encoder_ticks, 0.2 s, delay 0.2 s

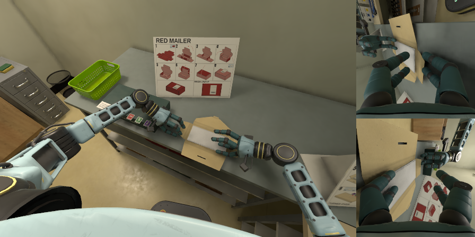R joints -9 33 -10 108 93 -60 -76, 411 -102 860, 24 89 -38, 7 37 93, 79, tips 19 -48 131, 19 48 131, -19 48 131, -19 -48 131. L joints 38 37 -54 80 106 -71 -85, 451 72 837, -19 -79 -58, 14 57 -81, 23, tips 19 20 131, 19 -20 131, -19 -20 131, -19 22 131. Torso joints 705. Base. Head 10 54. Camera 123 15 1395, 57 10 -81, 18 -98 0
1950,2421,1933,3277,3111,1361,1178,79,19,-48,131,19,48,131,-19,48,131,-19,-48,131,2481,2473,1439,2959,3258,1241,1079,23,19,20,131,19,-20,131,-19,-20,131,-19,22,131,705,0,0,2048,2166,2667

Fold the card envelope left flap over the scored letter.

1951,2417,1931,3270,3113,1361,1173,86,19,-54,130,19,48,131,-19,48,131,-19,-54,130,2491,2476,1434,3008,3241,1251,1135,24,19,20,131,19,-20,131,-19,-20,131,-19,20,131,705,0,0,2048,2166,2667
